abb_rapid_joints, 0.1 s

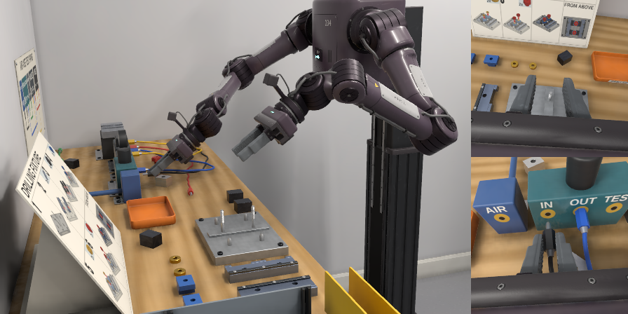R joints 57 22 -85 81 -13 -59 -83, 660 -28 908, 79 -1 -61, -2 -100 0, 15. L joints -11 38 34 119 -63 -36 -112, 520 420 1058, 82 0 -58, 0 -100 0, 34. Torso joints 788. Base. Camera 826 1514 1358, -25 -93 -26, -96 27 -4
T_ROB_R: MoveAbsJ [57.5,22.4,-85.2,80.6,-12.7,-58.7,-83.1], vmax, fine, tool0;
T_ROB_R: g_MoveTo 15.5;
T_ROB_L: MoveAbsJ [-10.8,37.8,34.5,119.2,-62.7,-35.6,-112.0], vmax, fine, tool0;
T_ROB_L: g_MoveTo 34.4;
Set_torso [788.0];
Set_base [0.0,0.0,0.0];

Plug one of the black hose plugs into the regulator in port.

T_ROB_R: MoveAbsJ [57.9,20.7,-84.3,77.1,-13.3,-57.4,-83.4], vmax, fine, tool0;
T_ROB_R: g_MoveTo 0.4;
Set_base [-0.2,0.0,0.0];
